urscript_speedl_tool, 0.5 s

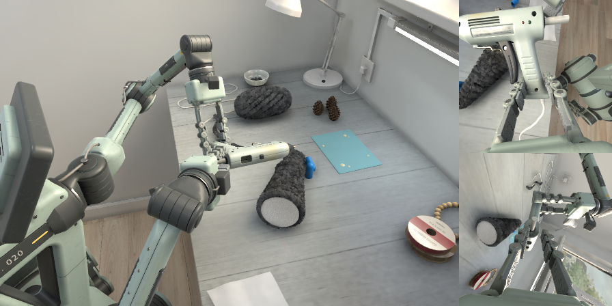R -34 455 528, 22 41 88, -3 -90 43, 26. L -54 513 654, 15 84 -53, -83 -18 -53, 37. Camera 718, -2 64 77, 100 4 0

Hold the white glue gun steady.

speedl(in_tool([-0.019, 0.001, -0.021, 0.00, -0.04, -0.02]), a=5) # right
rq_move(197) # right
speedl(in_tool([-0.001, 0.000, -0.001, 0.00, 0.00, 0.00]), a=5) # left
rq_move(255) # left
